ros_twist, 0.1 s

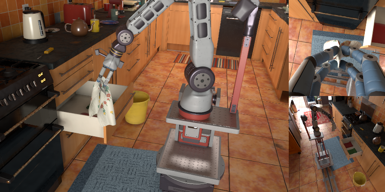R 448 -441 948, 9 -41 -91, -98 -20 0, 0, tips 19 -1 144, 18 15 145, -18 9 147, -18 -5 147. Base. Camera 1562 52 1463, -87 -22 -44, -26 96 3

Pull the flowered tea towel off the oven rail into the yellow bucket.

twist: {linear: {x: 0.000, y: 0.000, z: 0.000}, angular: {x: 0.00, y: 0.00, z: 0.00}}
gripper: {position: 0.000}
thumb: {thumb_x: 0.000, thumb_y: 0.000, thumb_z: 0.000}
index: {index_x: 0.000, index_y: 0.000, index_z: 0.000}
middle: {middle_x: 0.000, middle_y: 0.000, middle_z: 0.000}
ring: {ring_x: 0.000, ring_y: 0.000, ring_z: 0.000}
cmd_vel: {linear: {x: 0.000, y: 0.000}, angular: {z: 0.00}}
